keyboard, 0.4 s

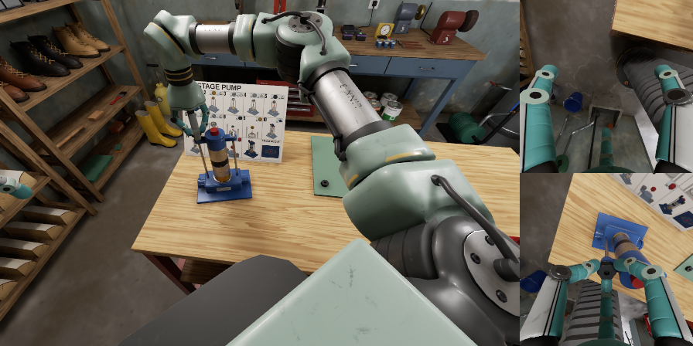R -185 377 498, 1 100 -1, 99 -1 -12, 24, tips 0 -19 147, 18 11 146, -18 11 147. L -412 245 137, 0 100 0, 82 0 57, 142, tips 0 82 147, 71 -41 147, -71 -41 147. Base. Head -35 48. Camera 640, 0 74 67, 100 0 0

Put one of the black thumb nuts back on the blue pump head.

R> d1 r6 s1 q24 z4 thumb 0 -4 1 index 5 3 1 middle -5 3 1
